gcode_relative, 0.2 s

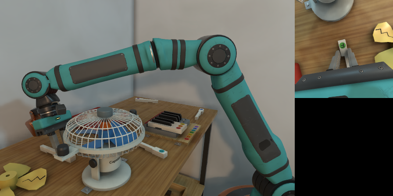R 784 334 27, -34 6 -94, 17 99 0, 23. Camera 344 803 373, 30 -91 -27, -95 -32 2

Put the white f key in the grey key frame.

G91 G1 X0.5 Y-0.2 Z0.5 A0.0 B0.0 C0.0 S0.0
